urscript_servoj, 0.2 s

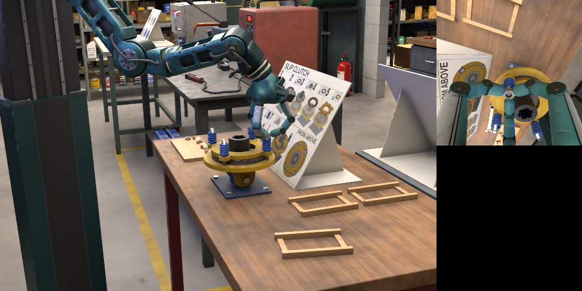R joints -31 30 75 14 -68 158, 520 293 142, 0 0 -100, -61 -79 0, 17, tips 0 -18 136, 14 8 136, -14 8 136. Torso joints 824. Base. Camera 1456 -641 529, -74 61 -29, 65 76 -4
servoj([-0.5402, 0.5239, 1.3060, 0.2522, -1.1823, 2.7560])
rq_move(226)
set_thumb([0.000, -0.018, 0.136])
set_index([0.014, 0.008, 0.136])
set_middle([-0.014, 0.008, 0.136])
set_torso([0.824])
set_base([0.000, 0.000, 0.0000])

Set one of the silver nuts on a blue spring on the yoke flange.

rq_move(218)
set_thumb([0.000, -0.019, 0.136])
set_index([0.016, 0.009, 0.136])
set_middle([-0.017, 0.009, 0.136])
